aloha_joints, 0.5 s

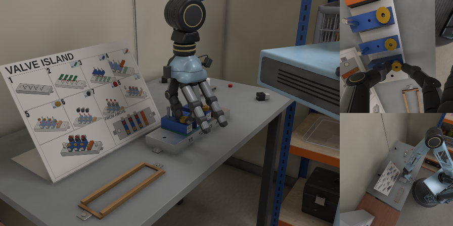R joints -24 35 25 135 -51 19 -99, 371 319 88, 1 0 -100, -97 -23 0, 21, tips 0 -23 176, 30 124 157, 0 21 179, -30 124 157. Torso joints 550. Base. Camera -406 702 460, 84 -37 -39, -40 -91 -1
[-0.420, 0.617, 0.430, 2.359, -0.890, 0.324, -1.732, 0.14, 0.000, -0.023, 0.176, 0.030, 0.124, 0.157, 0.000, 0.021, 0.179, -0.030, 0.124, 0.157, 0.550, 0.000, 0.000, 0.000]

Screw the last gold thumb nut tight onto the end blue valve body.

[-0.474, 0.609, 0.367, 2.360, -0.822, 0.292, -1.552, 0.01, 0.000, 0.006, 0.162, 0.030, 0.109, 0.169, 0.000, -0.022, 0.153, -0.030, 0.109, 0.169, 0.550, 0.000, 0.000, 0.000]
